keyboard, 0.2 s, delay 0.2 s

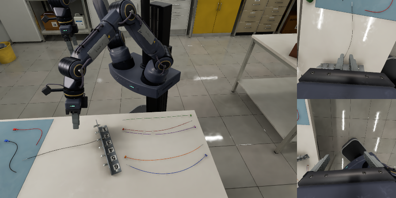R -393 379 848, 1 100 0, -19 0 98, 110. L -286 512 439, -11 95 -31, -25 27 93, 16. Camera 634, 0 66 75, 100 0 0

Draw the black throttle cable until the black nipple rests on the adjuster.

L> d34 f9 i3 q2 j7
